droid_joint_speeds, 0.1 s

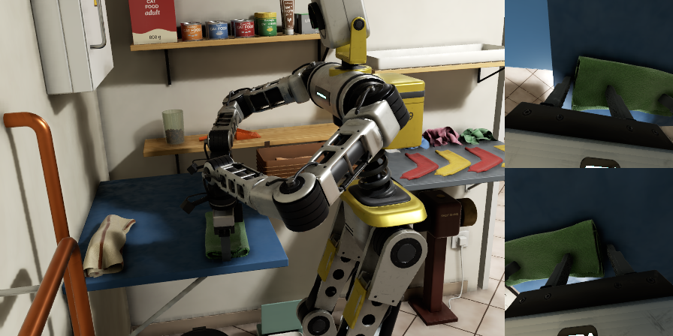R joints 68 41 -90 115 70 -76 81, 364 -106 18, 1 13 -99, -11 -99 -13, 64. L joints 61 37 -80 108 69 -83 63, 386 95 17, -1 -13 -99, -10 -99 13, 64. Torso joints 440. Base. Camera 483 1213 588, -14 -94 -31, -98 17 -5

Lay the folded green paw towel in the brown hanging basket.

[-0.01, -0.01, 0.01, 0.00, -0.02, 0.04, 0.01, 0.47, -0.02, -0.01, 0.02, 0.00, 0.03, 0.03, 0.00, 0.48, 0.000, 0.000, 0.000, 0.00]
